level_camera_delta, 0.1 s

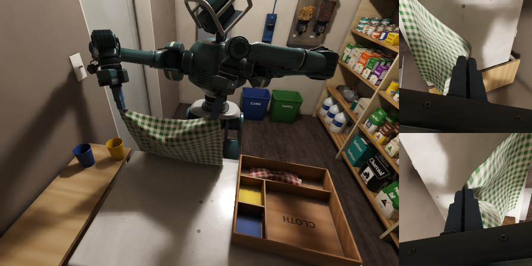R -266 352 609, 15 93 -33, 13 31 94, 2. L 59 349 558, -26 93 -28, -43 -37 -83, 2. Base. Camera 1535, 1 61 79, 100 -2 0

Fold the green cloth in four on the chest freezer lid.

R493519454496501501499 L492519453496500501498
